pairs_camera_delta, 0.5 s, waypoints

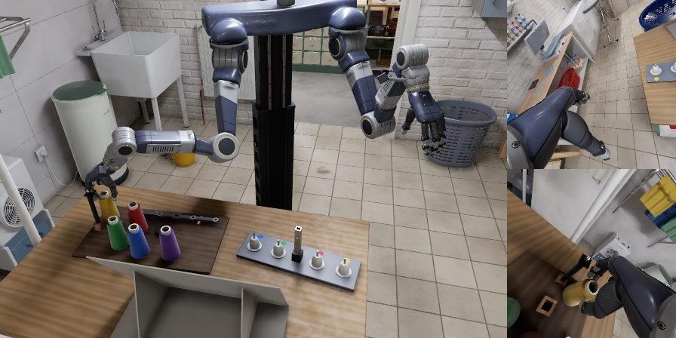R -483 89 1272, 4 82 57, -98 -9 19, 49, tips 15 15 125, 24 79 126, 6 78 126, -10 40 66, -21 39 60. L 467 -82 1127, 3 82 57, -26 -54 80, 96, tips 15 12 123, 21 -106 124, 4 -106 125, -13 -107 122, -28 -104 102. Base. Camera 1756, -4 -82 -57

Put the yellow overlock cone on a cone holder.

R: position x=+0 y=+6 z=+4 rotation rx=-0.1 ry=-0.1 rz=+0.0 grip=-26 thumb thumb_x=+0 thumb_y=+7 thumb_z=+0 index index_x=+0 index_y=-11 index_z=+0 middle middle_x=+0 middle_y=-11 middle_z=+0 ring ring_x=+0 ring_y=+0 ring_z=+0 little little_x=+0 little_y=+0 little_z=-1 | L: position x=+0 y=+0 z=+0 rotation rx=-0.1 ry=+0.0 rz=+0.0 | base forward=+0 left=+0 turn_left=+0.0
